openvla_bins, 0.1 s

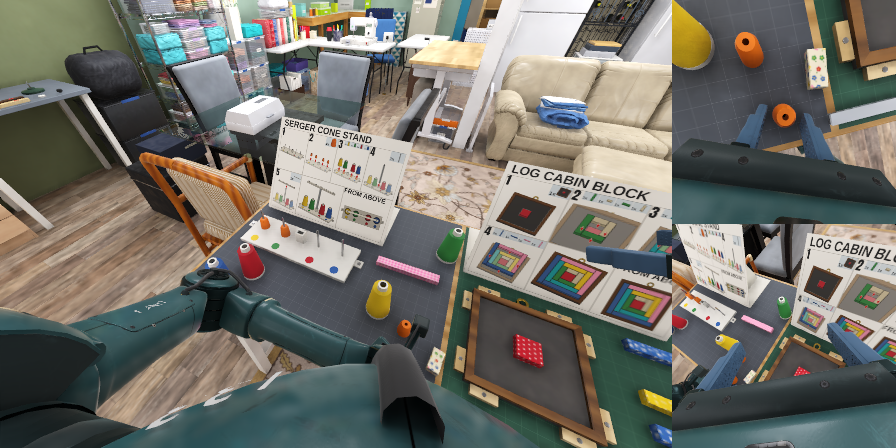R 389 29 321, -17 -5 98, 97 -16 16, 110. L 132 292 490, 32 47 82, 62 55 -55, 45. Base. Head 12 44. Camera 569, 0 -72 -70

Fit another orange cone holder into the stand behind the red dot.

128 128 128 128 128 128 255 128 128 128 128 128 128 39 128 128 128 128 128
